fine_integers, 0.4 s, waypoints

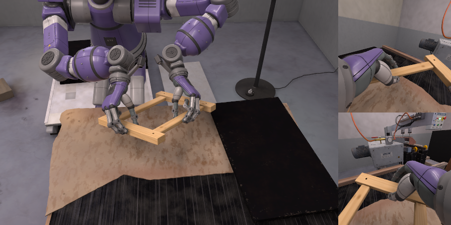R 656 162 160, 46 43 -78, 80 -58 15, 36, tips 14 18 125, 23 69 125, 7 70 125, -11 43 55. L 580 316 134, 67 -27 -69, -52 -84 -17, 23, tips 14 -32 124, 24 -70 125, 6 -71 124, -10 -40 60. Camera 1378 307 839, -76 -2 -65, -3 100 0
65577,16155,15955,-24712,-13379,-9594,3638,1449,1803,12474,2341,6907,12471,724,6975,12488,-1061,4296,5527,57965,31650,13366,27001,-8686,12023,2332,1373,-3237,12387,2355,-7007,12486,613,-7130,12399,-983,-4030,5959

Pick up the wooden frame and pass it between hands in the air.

65441,14199,20335,-24540,-13553,-9532,7103,1500,178,12401,2349,9120,12481,616,9073,12493,-960,4078,6357,57945,32436,13421,27167,-8477,11923,780,1965,-6108,11082,2216,-5689,12148,614,-6091,12016,-983,-4130,5659
